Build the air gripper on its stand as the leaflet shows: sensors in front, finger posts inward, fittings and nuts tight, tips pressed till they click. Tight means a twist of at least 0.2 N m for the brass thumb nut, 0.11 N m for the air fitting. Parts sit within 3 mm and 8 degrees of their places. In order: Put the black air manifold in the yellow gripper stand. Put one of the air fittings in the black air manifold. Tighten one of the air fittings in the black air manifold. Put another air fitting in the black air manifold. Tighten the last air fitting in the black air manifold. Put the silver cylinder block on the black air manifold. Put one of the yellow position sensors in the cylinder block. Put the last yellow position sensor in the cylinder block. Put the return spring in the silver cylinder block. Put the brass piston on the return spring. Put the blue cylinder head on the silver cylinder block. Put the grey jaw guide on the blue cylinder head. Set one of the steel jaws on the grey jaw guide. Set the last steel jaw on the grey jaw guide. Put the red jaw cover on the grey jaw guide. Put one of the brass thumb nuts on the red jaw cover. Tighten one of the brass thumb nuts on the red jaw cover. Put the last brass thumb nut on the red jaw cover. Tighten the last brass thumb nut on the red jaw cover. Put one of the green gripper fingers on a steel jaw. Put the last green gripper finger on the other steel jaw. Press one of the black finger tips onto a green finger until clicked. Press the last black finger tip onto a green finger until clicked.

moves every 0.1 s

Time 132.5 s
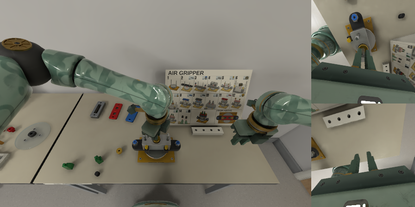C548 R581617302500600501600500500022e634544256 L501615307501600500550500587011e433535308 E500548

L500504499
L500503500
L500502500
hold
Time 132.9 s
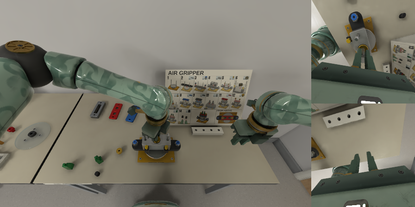C548 R581617302500600501600500500022e634544256 L501617307501600500550500586011e433536308 E500548

hold
hold
L499503499
L499506500
L500507500
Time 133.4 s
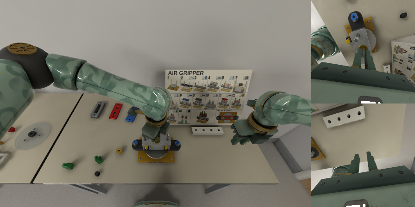C548 R581617302500600501600500500022e634544257 L501619307501600499550500587011e433537308 E500548

L500507500
L500505499
L500504500
hold
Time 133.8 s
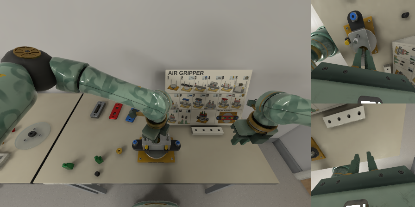C548 R581616302500600501600500500022e634544257 L501621307501600499550500587011e433539308 E500548

hold
L499501500500500500515
L499501500500500500511
L500500499
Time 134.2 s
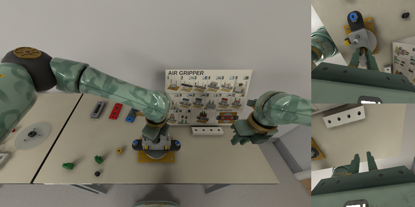C548 R581617302500600501600500500022e634544256 L501621307501600499550500587022e433539308 E500548

L500499499
L500498499
L500492500
L500485500
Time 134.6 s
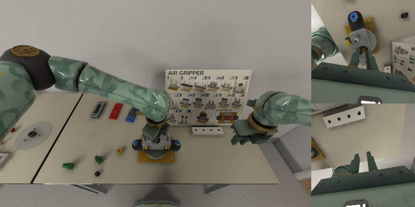C548 R581617302500600501600500500022e634544256 L501619307501600500550500587022e433538308 E500548

L500478499
L499473500500499500500
L497466504500497500500
L494464509500493500540
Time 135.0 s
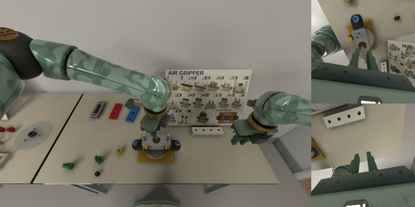C548 R581617302500600501600500500022e634544257 L500607308501600500547500588024e431530307 E500548

L490474518500483500540
L484488527500471500530
L479502534499462500500
L476512538499457500500
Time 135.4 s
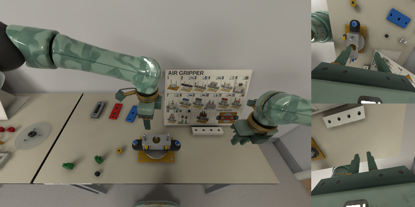C548 R581617302500600501600500500022e634544257 L493603321501600499504501600069e426524306 E500548

L474519540500455500500
L473523542501454500500
L472526543501455500500
L470528545500455500500
